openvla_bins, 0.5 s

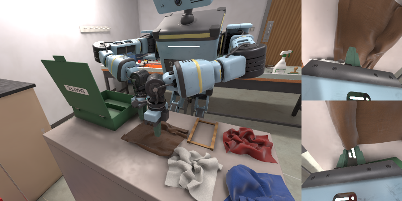R -39 82 732, 5 90 44, -53 39 -75, 24. L 28 134 565, 6 90 44, 48 -41 78, 0. Base. Camera 420, -5 -90 -44

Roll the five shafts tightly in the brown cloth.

129 128 128 128 128 128 91 128 128 128 128 128 128 0 128 128 128
